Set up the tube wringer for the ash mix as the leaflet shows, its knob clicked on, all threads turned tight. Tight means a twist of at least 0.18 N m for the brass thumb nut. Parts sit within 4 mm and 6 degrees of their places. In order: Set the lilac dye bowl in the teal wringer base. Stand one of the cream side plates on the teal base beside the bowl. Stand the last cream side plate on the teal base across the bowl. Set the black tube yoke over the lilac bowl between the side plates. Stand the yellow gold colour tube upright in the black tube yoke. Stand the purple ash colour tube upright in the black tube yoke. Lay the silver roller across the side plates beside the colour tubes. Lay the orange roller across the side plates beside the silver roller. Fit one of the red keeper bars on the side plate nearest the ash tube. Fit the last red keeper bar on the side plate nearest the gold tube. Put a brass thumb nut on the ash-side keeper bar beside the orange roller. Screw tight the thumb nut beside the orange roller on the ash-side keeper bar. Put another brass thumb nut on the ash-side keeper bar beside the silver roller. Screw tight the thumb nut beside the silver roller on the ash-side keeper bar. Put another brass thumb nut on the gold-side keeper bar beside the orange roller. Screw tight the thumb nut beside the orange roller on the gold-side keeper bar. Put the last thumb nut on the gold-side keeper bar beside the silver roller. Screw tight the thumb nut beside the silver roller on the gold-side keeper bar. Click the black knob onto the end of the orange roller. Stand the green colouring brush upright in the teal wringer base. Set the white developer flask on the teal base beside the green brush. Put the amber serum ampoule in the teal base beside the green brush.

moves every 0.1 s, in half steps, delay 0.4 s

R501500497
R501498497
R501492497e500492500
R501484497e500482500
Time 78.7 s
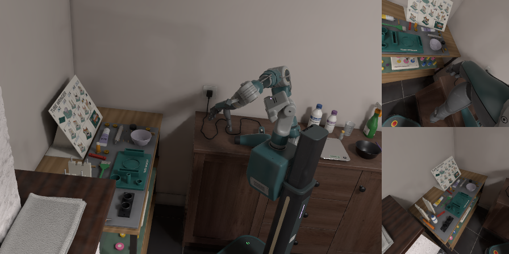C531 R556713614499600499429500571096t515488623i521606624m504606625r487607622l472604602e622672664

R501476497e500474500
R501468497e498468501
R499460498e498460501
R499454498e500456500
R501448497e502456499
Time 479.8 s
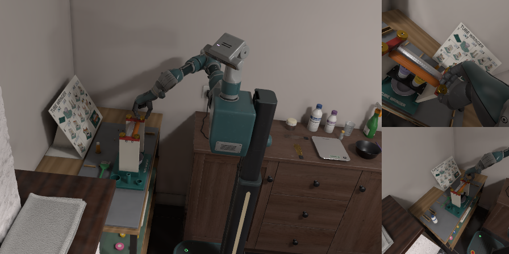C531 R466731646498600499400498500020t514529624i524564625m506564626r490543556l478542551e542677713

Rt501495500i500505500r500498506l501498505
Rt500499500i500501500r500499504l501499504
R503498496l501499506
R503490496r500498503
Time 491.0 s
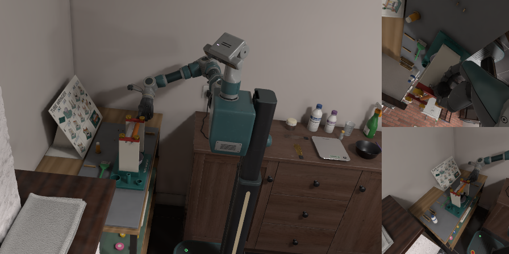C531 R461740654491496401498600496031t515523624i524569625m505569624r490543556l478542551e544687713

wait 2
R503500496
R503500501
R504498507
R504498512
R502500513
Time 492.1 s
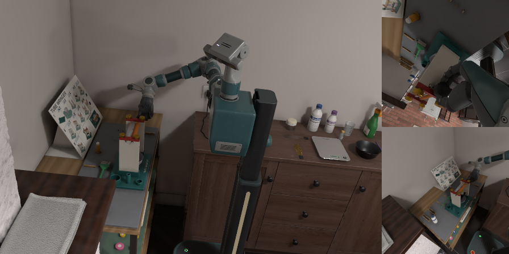C531 R461740656491496400498600496031t515524624i524570625m505569625r490543556l478542551e544687713

R502498495
R502498495
R502500495
R502500495
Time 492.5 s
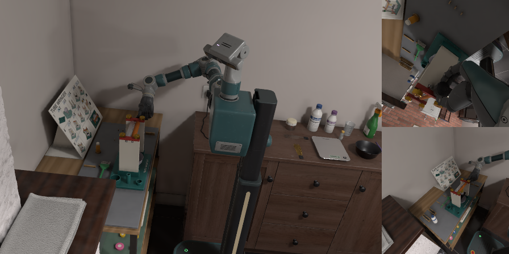C531 R461740657491496400499600496031t515524624i524570625m505569625r490543556l478542551e544687713

hold
hold
hold
Rt501520495i499489498m500491498
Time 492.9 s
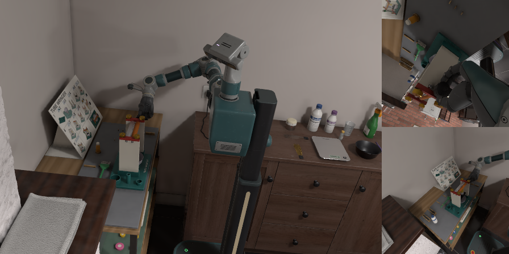C531 R461740657491496400498600496031t515524624i524570625m505569625r490543556l478542551e544687713

Rt500501500i500500501m500499500
Rt500499500i500501500m500501500
Rt500499499i500502499m500501499
Rt500499499i500502499m500502499
Rt500499500i500503500m500503500
Rt500492500i500508500m500509500r500499502l501498502
Rt501493500i500506500m500507501r500498506l500499503
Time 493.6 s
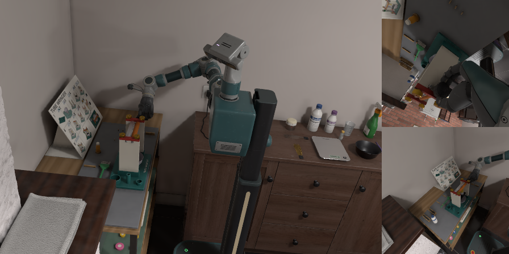C531 R461740657491496400499600496035t515521625i524571626m505571625r490543556l478542551e544687713

Rt501496500m501504501l501498505
Rl500500504
R502498508t500501500r500500502l500500502
R503498528r500500502l500500502
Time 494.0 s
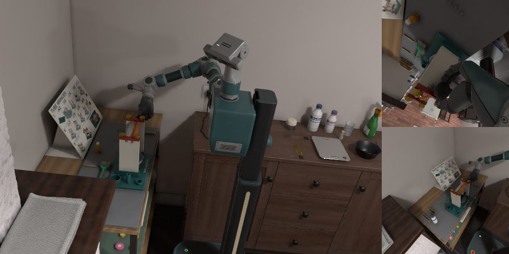C531 R461740657491496400498600496046t514516624i524577625m505577625r490542557l478541552e544687713

R488496542503494505500r500500502
R463494546509482513500r500500502
R431496528519468524500r500500502l500500501
R410500499527456531500
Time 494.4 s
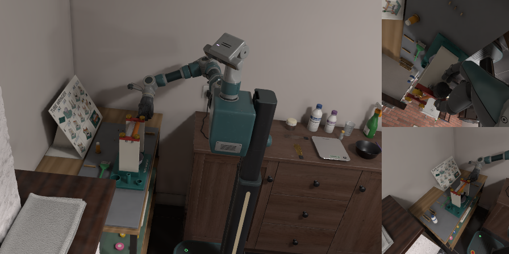C531 R461740658491496400498600496049t515514624i524579625m506579626r490541563l478540557e544687713

R408508464531448536500e377500457
R421522437533446535500l501499501e387492449
R436532418535446534500
R449540407535446534500
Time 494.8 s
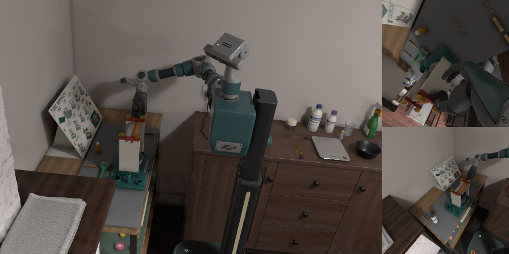C531 R452740667507505400486599504049t515514624i524579625m506579626r490541565l478540558e535687711

R454548400537448533500
R456550399539450534500
R459552397541452533500e421490428
R464552397542452535500
